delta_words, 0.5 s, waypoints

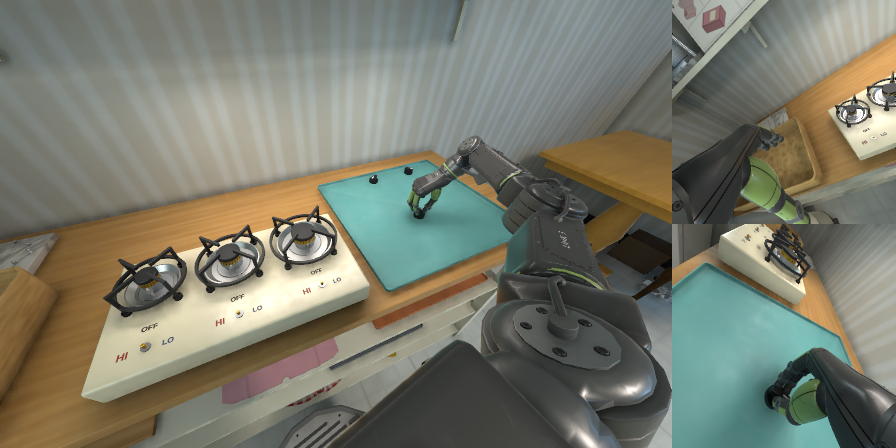R 279 473 574, 0 100 -1, -100 0 -4, 6, tips 15 35 124, 23 57 126, 6 56 125, -10 41 60, -21 40 54. L -478 72 -45, 0 100 0, 52 0 -85, 96, tips 15 12 123, 21 -106 124, 4 -106 125, -13 -107 122, -28 -104 102. Base. Head -32 43. Camera 1362, 0 68 73, 100 0 0

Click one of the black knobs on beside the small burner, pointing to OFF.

R left 2 up 13 near 1 close 6t501518493i499492497m500491496r499502497l500501498 L near 1 tipaway 0 B500500500
